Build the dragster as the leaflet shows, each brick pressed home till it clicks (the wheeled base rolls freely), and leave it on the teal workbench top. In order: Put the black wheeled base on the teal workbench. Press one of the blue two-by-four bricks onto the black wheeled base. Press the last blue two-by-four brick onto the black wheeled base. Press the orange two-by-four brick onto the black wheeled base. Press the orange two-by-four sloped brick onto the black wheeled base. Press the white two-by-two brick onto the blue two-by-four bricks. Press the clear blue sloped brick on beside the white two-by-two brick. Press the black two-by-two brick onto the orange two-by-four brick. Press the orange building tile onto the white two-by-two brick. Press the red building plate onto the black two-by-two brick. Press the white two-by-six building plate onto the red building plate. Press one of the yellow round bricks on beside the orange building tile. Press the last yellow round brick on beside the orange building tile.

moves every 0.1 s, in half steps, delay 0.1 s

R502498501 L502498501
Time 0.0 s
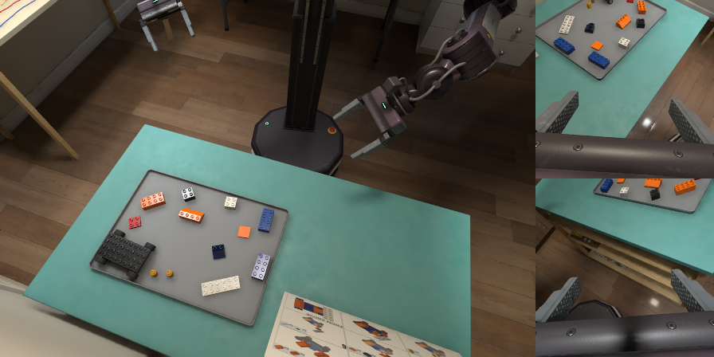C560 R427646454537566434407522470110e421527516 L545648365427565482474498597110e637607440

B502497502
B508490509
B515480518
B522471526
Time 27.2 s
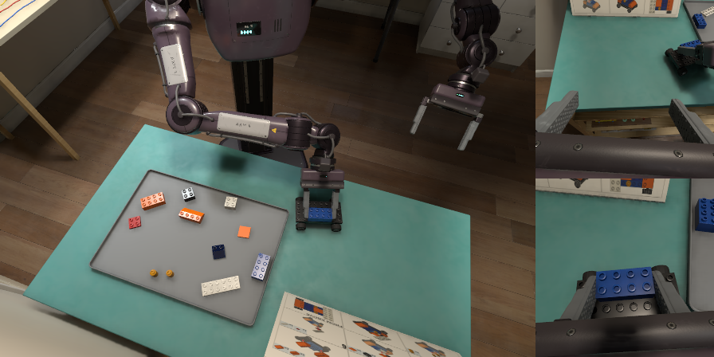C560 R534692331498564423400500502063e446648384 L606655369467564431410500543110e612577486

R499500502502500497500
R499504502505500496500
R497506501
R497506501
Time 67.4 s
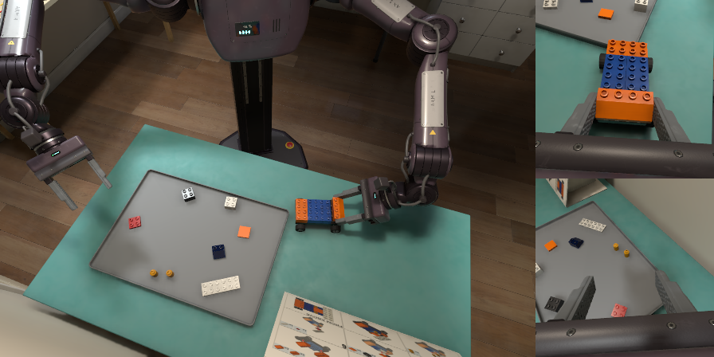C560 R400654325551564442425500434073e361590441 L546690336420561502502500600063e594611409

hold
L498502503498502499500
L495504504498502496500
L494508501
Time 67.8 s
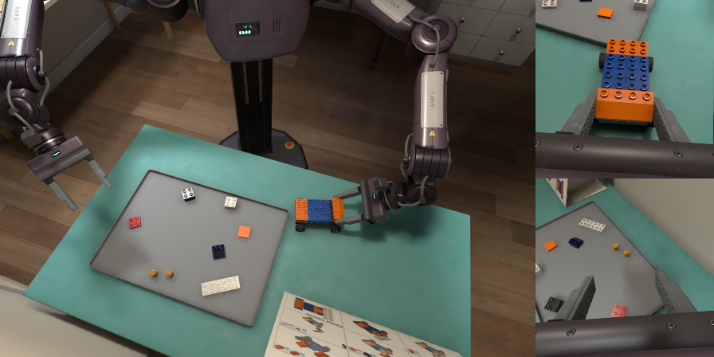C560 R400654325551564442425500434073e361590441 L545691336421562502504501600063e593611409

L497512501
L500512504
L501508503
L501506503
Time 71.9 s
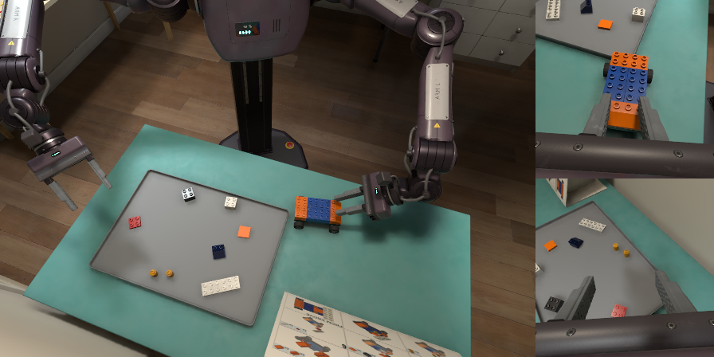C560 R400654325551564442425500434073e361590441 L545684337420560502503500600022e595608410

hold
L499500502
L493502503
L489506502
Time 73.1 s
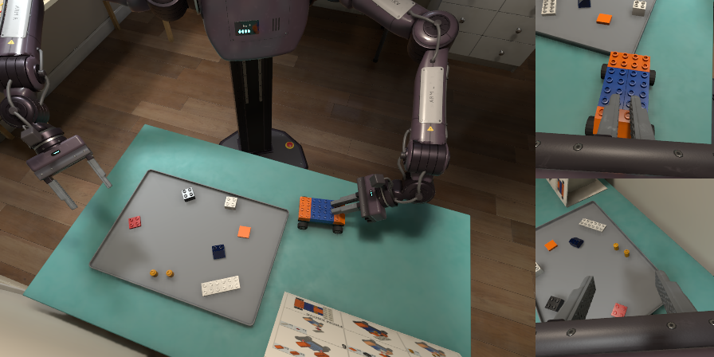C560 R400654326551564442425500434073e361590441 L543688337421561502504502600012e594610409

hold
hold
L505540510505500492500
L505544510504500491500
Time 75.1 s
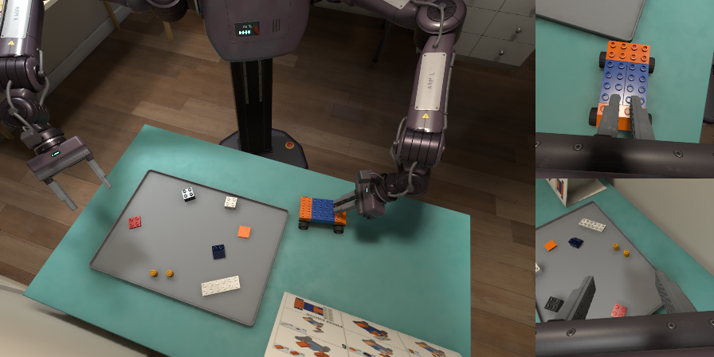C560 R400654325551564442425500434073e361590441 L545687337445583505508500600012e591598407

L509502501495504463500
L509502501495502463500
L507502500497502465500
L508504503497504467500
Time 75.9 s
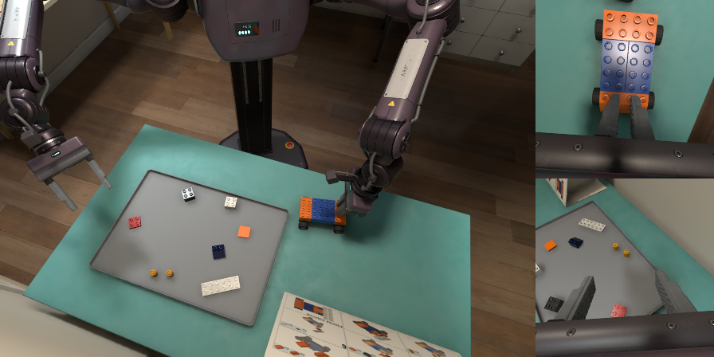C560 R400654325551564442425500434073e361590441 L548688336479598502512500599012e583589403

L501504503
L501510503
L502516504
L504520505
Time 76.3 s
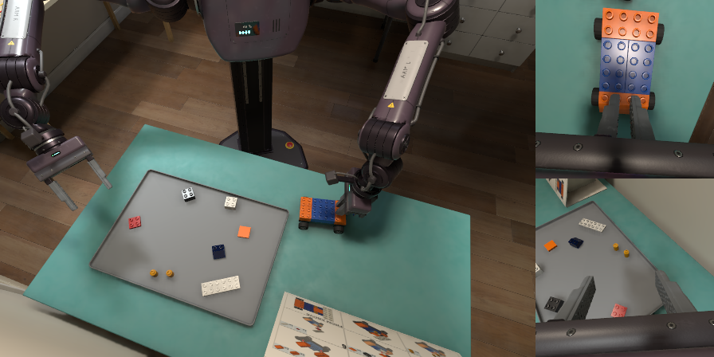C560 R400654325551564442425500434073e361590441 L548689336479598502512501599012e583590402

L505526508
L506532509
L506534509504500498500
hold
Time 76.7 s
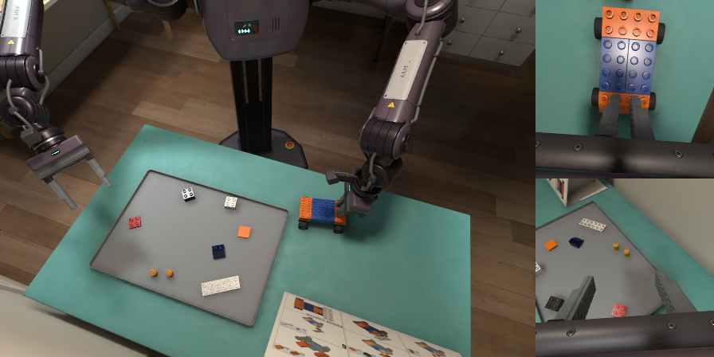C560 R400654326551564442425500434073e361590441 L548689336479598501512502599012e583591402

hold
hold
hold
hold
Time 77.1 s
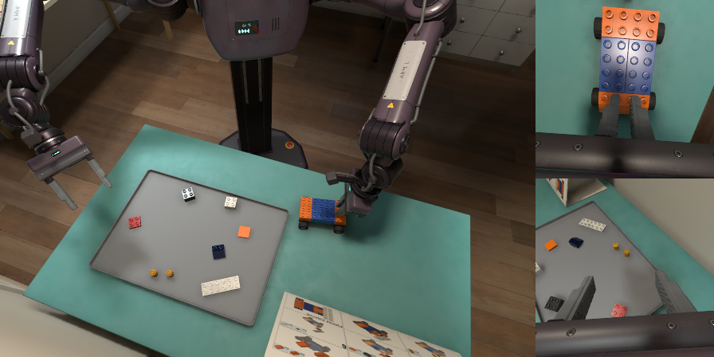C560 R400654326551564442425500434073e361591441 L548689336479598501512501599012e583591402

hold
hold
L503514507
L501498503503500499500
L501494503
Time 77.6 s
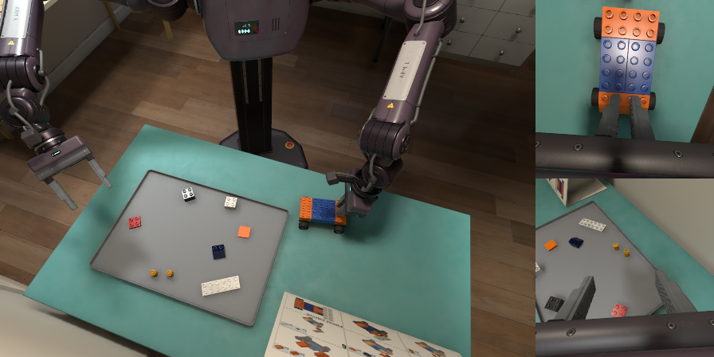C560 R400655325551564442425500434073e360591441 L548689336479598502512500599012e582591402

L501492503
L498484506
L497474505499498502500
L482470505500490504500
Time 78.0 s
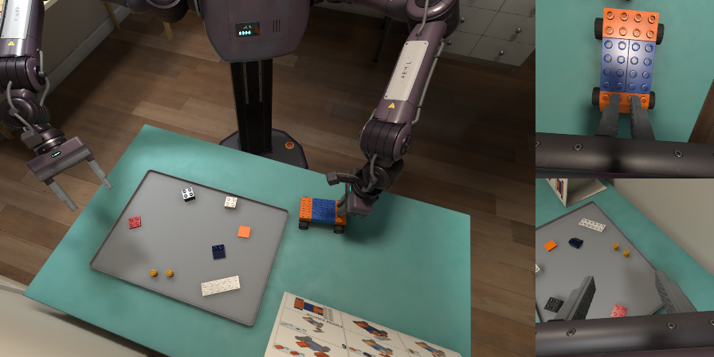C560 R400654325551564442425500434073e361590441 L548687336479598503512500599012e583589403

L464472508501480510532
L450484511500472512500
L443496511500468514500
L441500510499466516500
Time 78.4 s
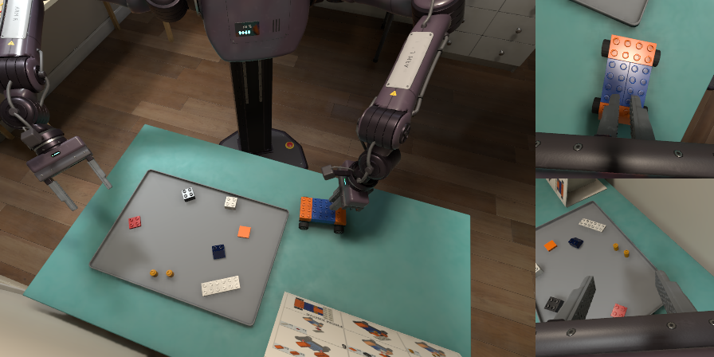C560 R400654325551564442425500434073e361590441 L539682337472596498495500600024e587590405

L441502510497468515500
L440502509496468514500
L440502509496466514500
L441502510495466516500
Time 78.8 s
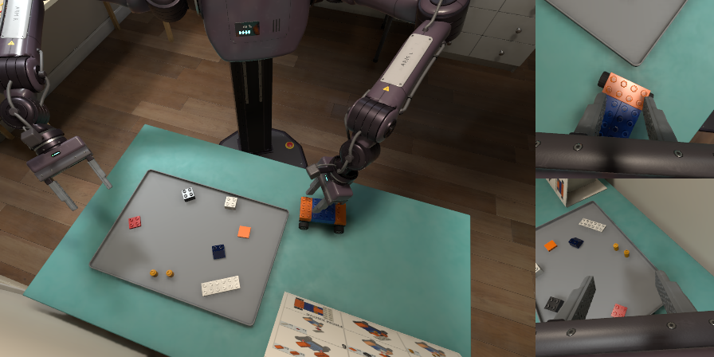C560 R400654325551564442425500434073e361590441 L527683339464593490473500596044e591595407

L442502508493468515500
L442502508491468513500
L442500508491466513500
L444500509491466513500
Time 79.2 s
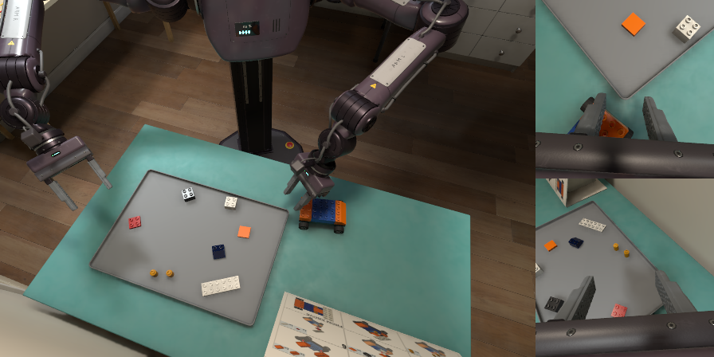C560 R400654325551564442425500434073e361590441 L512684340459587473446500584044e593603408

L444502509490468512500
L445502507490468512500
L445500507489468510500
L445500507489466510500
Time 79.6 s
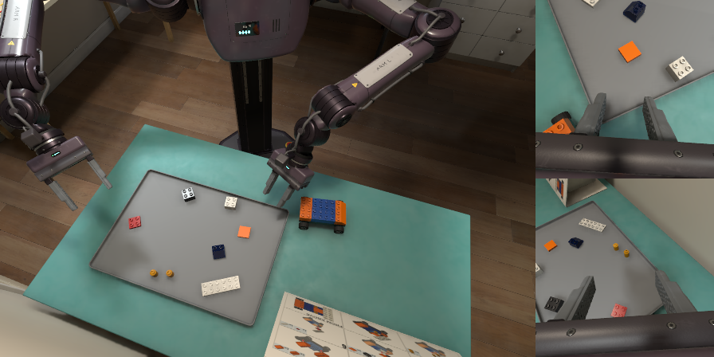C560 R400654325551564442425500434073e361590441 L499684341460581457426500568044e590608406

L445500507487466508500
L447500509486468507500
L447500509486468507500
L448502507487466506500
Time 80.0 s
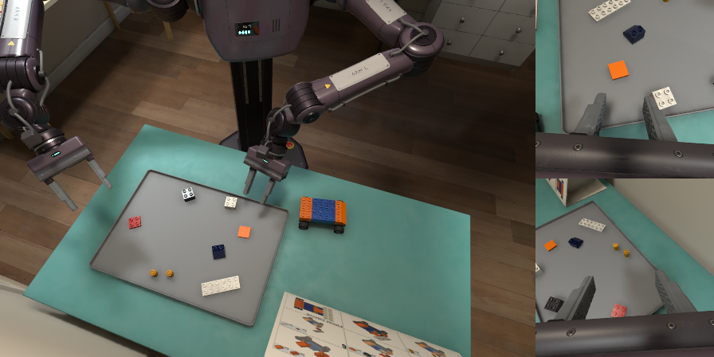C560 R400654325551564442425500434073e361590441 L487684342469574440412500547044e580615400

L450502508487466506500
L451506509485468505500
L457512508486472503500
L470522507490480501500
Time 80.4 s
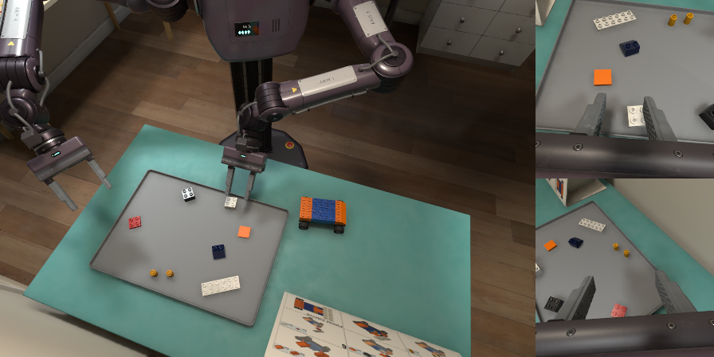C560 R400655325551564442425500434073e361590441 L475686344483566427403500523044e564624396

L485528505494488501500
L495518504
hold
hold
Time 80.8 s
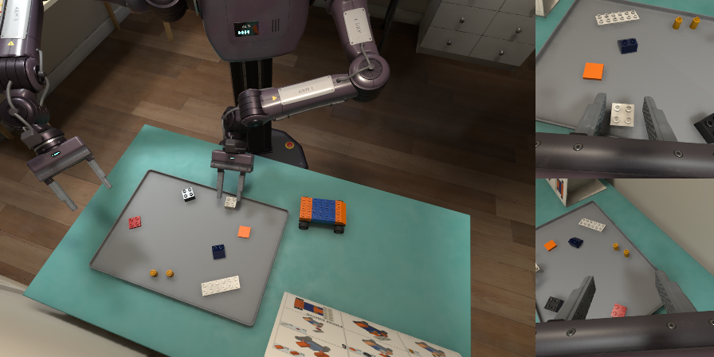C560 R400655325551564442425500434073e361590441 L472690344488563423401500515044e559627396

hold
L502516501
L502532501
L503538499
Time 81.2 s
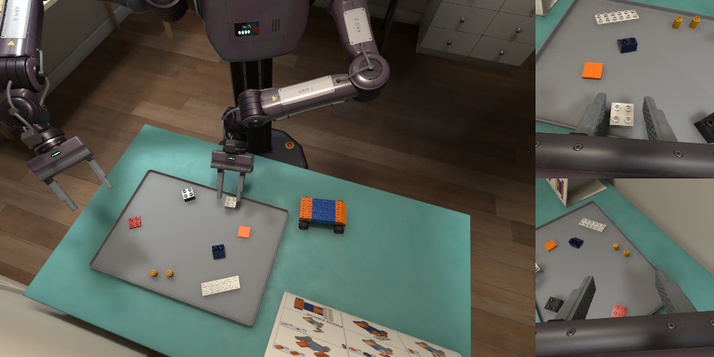C560 R400654325551564442425500434073e361590441 L472693344488563423401500515044e558627396

L503534499500498500500
L502520501
hold
hold
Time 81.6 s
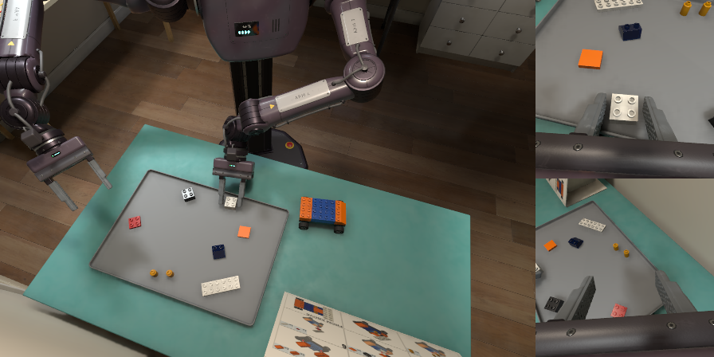C560 R400655325551564442425500434073e361590441 L472699343489563423401500514044e557627395

L502498504500500500476
hold
hold
hold
hold
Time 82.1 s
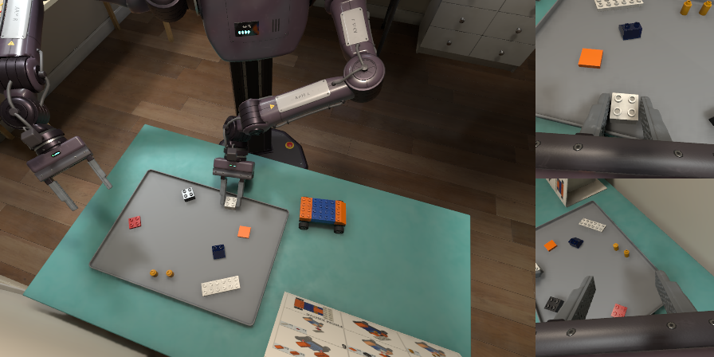C560 R400654325551564442425500434073e361590441 L472699344489563423401500515031e557627396

hold
L501496503
L501488503
L501480503
L501468503
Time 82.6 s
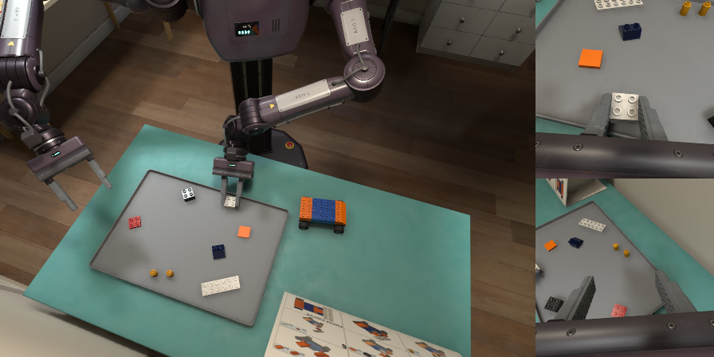C560 R400655325551564442425500434073e361590441 L472697344489563423401500515030e557627396

L506458502
L524450499
L545450496
L569462492
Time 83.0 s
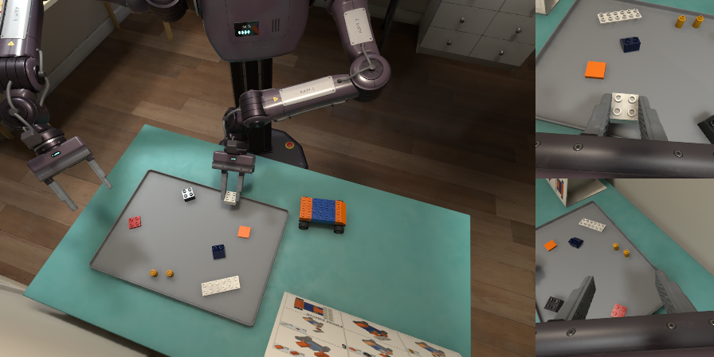C560 R400655325551564442425500434073e361590441 L475688344489563423401500515030e564627397

L589478488
L597486486499498502500
L597490489e575452527
L597490489498498499500e573452531
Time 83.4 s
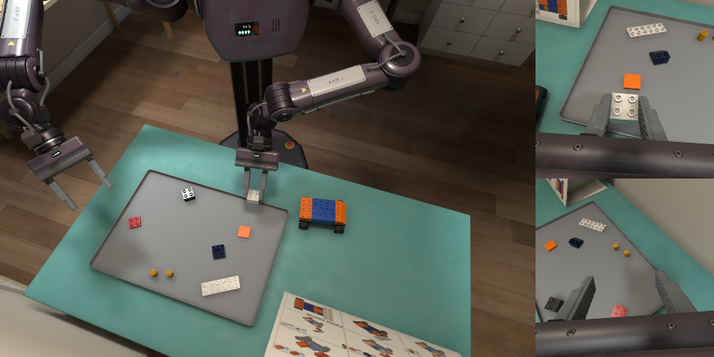C560 R400654325551564442425500434073e361591441 L495684341489563423401500514030e582617402

L597490489e570456538
L596492488500498500500e564462544
L596492488
L593494489500498500500
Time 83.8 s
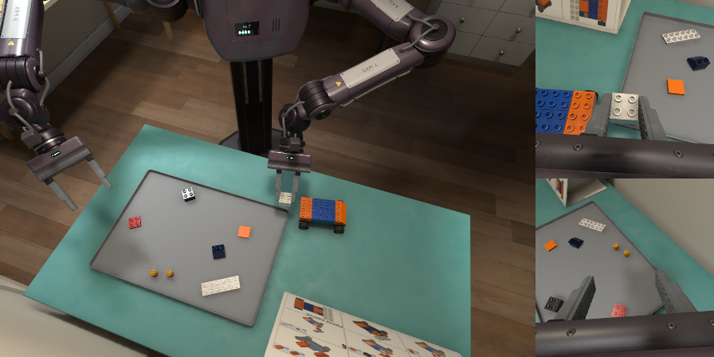C560 R400654325551564442425500434073e361590441 L516682338491563423401500512030e597608412

L585500490500498500500
L564508494
L538512496
L517512499
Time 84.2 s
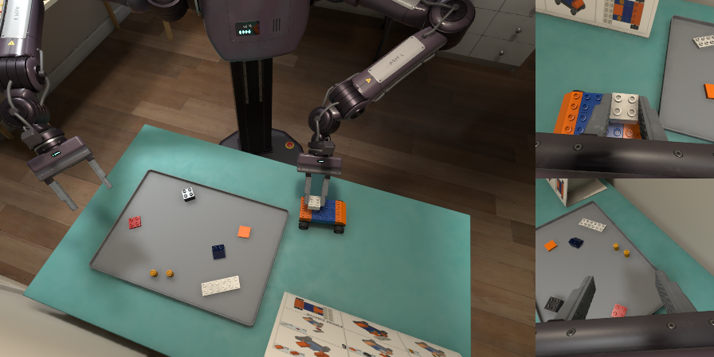C560 R400654325551564442425500434073e361590441 L532683336491563423401500512030e605606420

L506508502
hold
L501500503
hold
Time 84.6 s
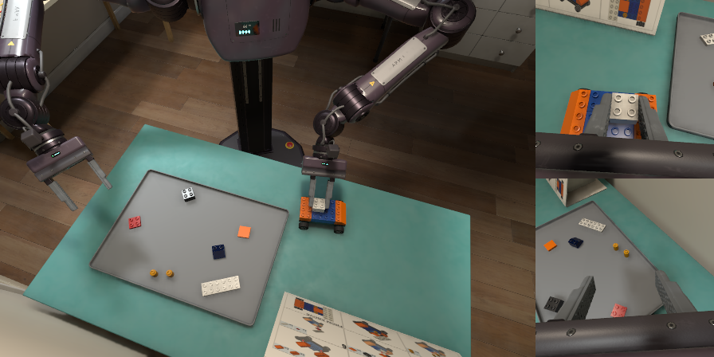C560 R400654325551564442425500434073e361590441 L533684336491563423401500512030e605607421

L501498503
hold
hold
L502498501
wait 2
L504502500502498501500
L506508499
L504510500
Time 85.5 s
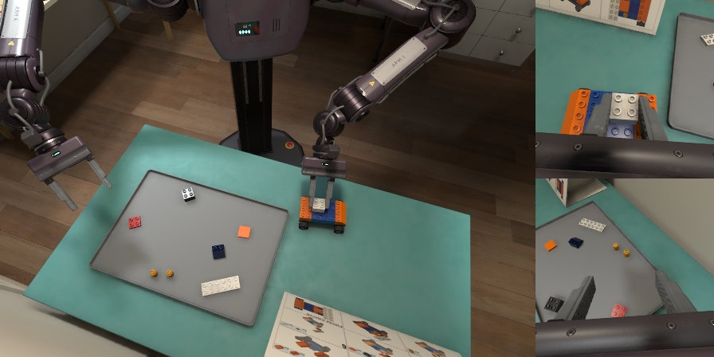C560 R400654325551564442425500434073e361590441 L533685335492563423401500511030e604607420

L503508502
L501506503500500500500
L502506504
L502512504503500499500
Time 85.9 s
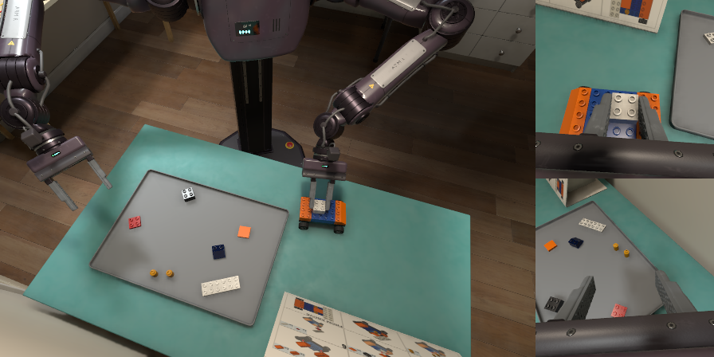C560 R400654325551564442425500434073e361590441 L533686335492563423401500511030e604608420

L504516505
L506522506504500498500
L506526506
hold
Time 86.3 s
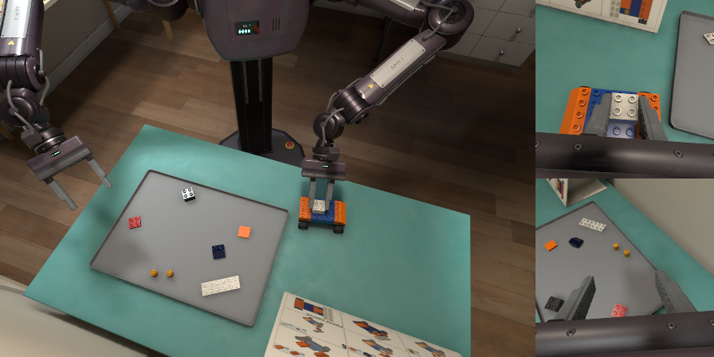C560 R400654326551564442425500434073e361590441 L533686335492563423401499510030e604608420

hold
L506526506507502497500
L506520506
L504510505501500498500
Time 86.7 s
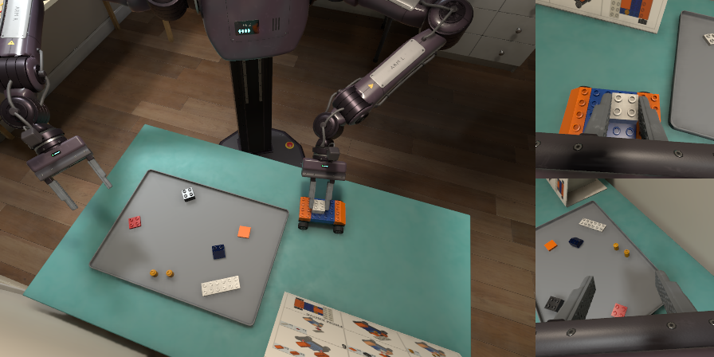C560 R400654326551564442425500434073e361591441 L533686335492563423401499510030e604608420

L502500504
L503494502
L501492503
hold
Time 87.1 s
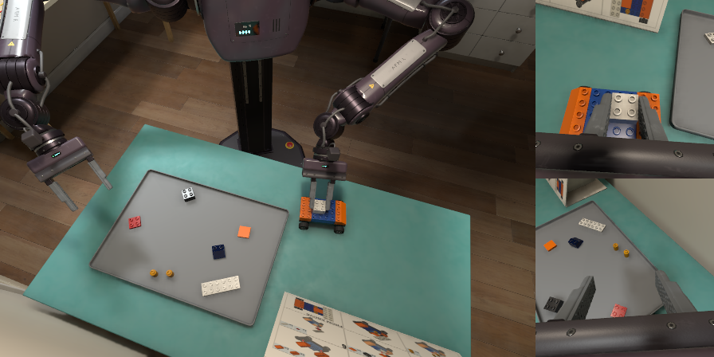C560 R400655325551564442425500434073e361590441 L534686335492564424401500510030e604608420

hold
hold
L502498501
L502500501500502500500
L502502501
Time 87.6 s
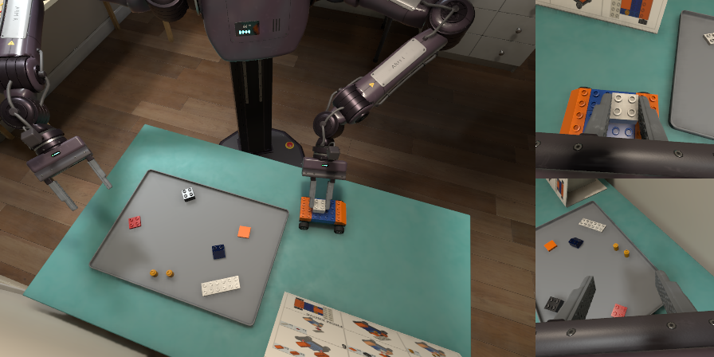C560 R400654325551564442425500434073e361590441 L533685335492564424401500511030e604608420

L502504504e496496495
L502504504
L502504501
L501506503
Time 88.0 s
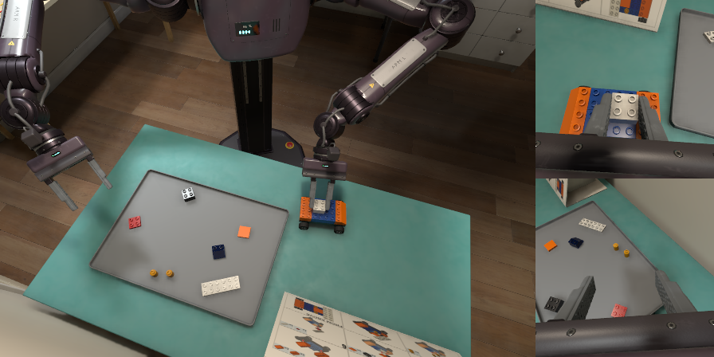C560 R400654325551564442425500434073e361590441 L534686335491564424401500511030e604607420

L502510504503500499500
L504516505
L503520507
L503524507506500499500
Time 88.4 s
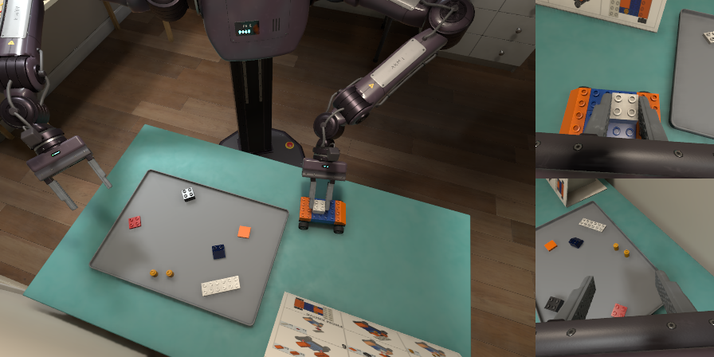C560 R400654326551564442425500434073e361590441 L534686335492564423401500511030e604607420

L505528508
hold
hold
L505526508
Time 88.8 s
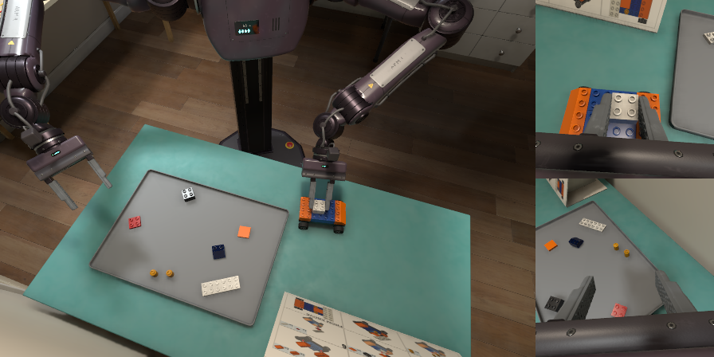C560 R400654326551564442425500434073e360591441 L533686335492564423401500511030e604607420

L504516505503502499500
L502506504
L502498504
L502494504501500498500
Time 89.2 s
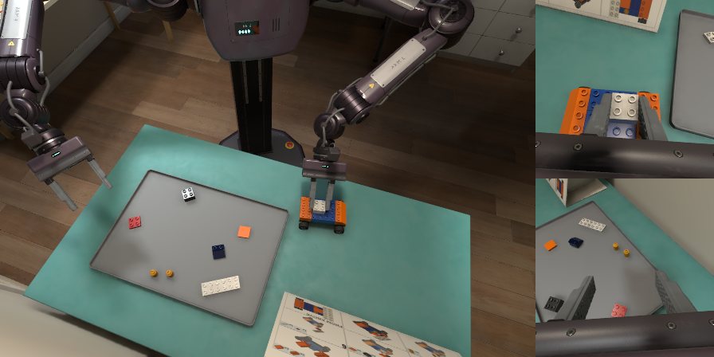C560 R400655325551564442425500434073e361591441 L534686335491564424401500512030e604607420

hold
hold
hold
hold
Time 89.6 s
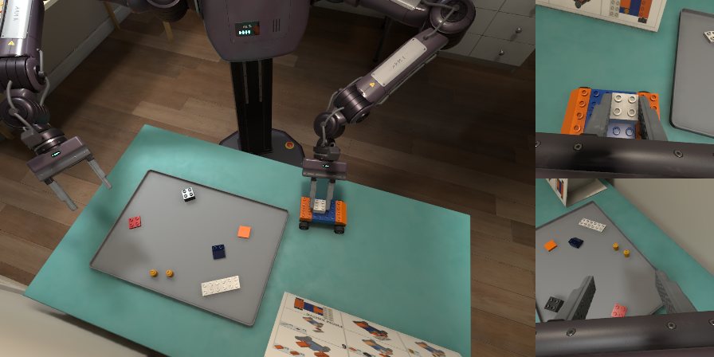C560 R400654325551564442425500434073e361590441 L534685335492564424401501512030e604607420

hold
L501498503
L501498503
L502500501499498502500
L502502501
L503504502
L503506502
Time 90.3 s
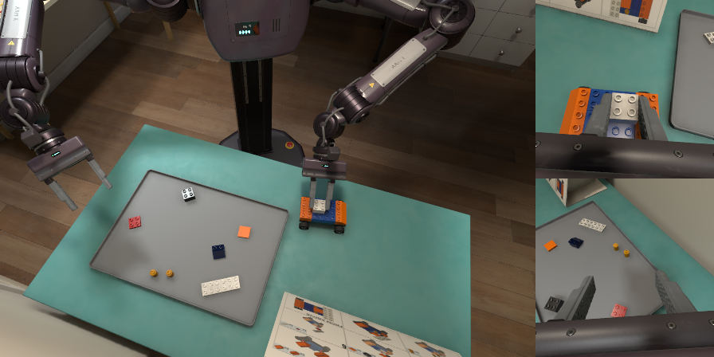C560 R400654325551564442425500434073e361590441 L534686335492564424401500511030e604607420

L502506504
L501508503
L502512504503500499500
L504518505
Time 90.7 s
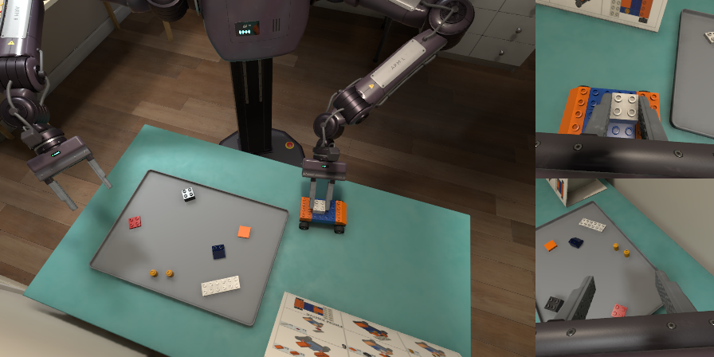C560 R400654326551564442425500434073e361590441 L534686335492563423401500511030e604608420

L504522505504500500500
L503518507
hold
hold
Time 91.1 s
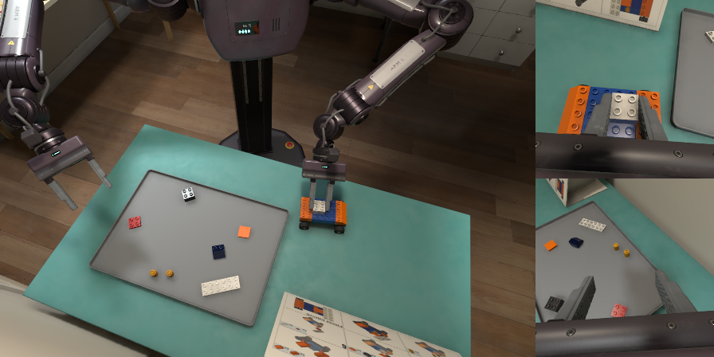C560 R400654326551564442425500434073e361590441 L534687335492563423401500511030e604608420

L502508504
L501500503503500499510
L501498503500500500509
hold
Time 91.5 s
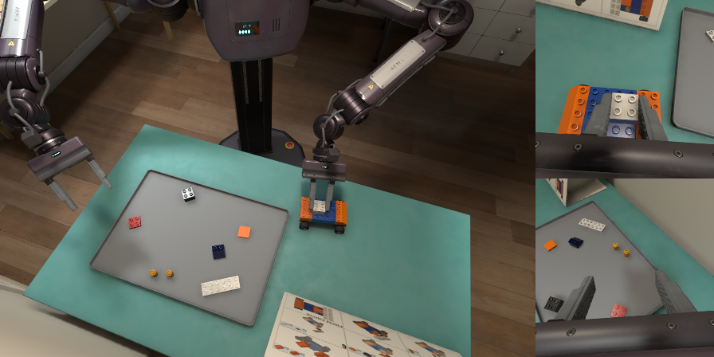C560 R400655325551564442425500434073e360591441 L534687335492564423401500511030e604608420

hold
hold
hold
L502498501
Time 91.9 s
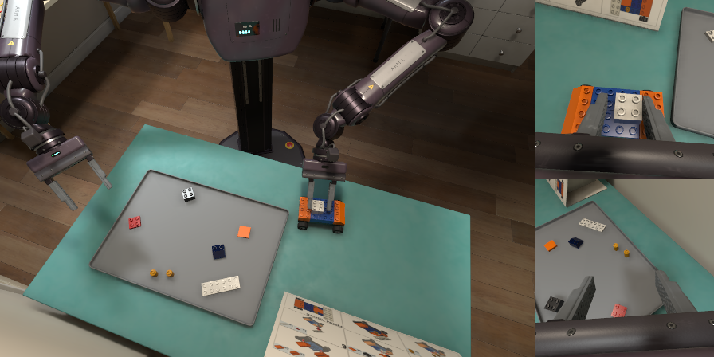C560 R400654325551564442425500434073e361590441 L534687336492564423401500511040e604608420

L502492501
R503500502 L502484501
R517504499500504500500 L501476503
R532510495500508500471 L502466504
